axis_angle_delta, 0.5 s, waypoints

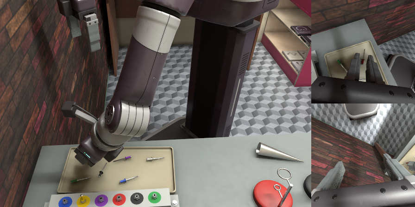R 413 -38 196, 0 0 -100, 0 100 0, 94. L 560 186 39, 21 -55 -81, -93 -36 1, 19. Camera 698 606 542, -49 -59 -65, -77 64 0

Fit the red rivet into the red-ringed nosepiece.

right position: 0.0 0.0 0.0; rotation: 0.59 -0.81 0.00 0.1
left position: -0.1 0.0 -1.8; rotation: -0.30 -0.23 -0.93 1.3
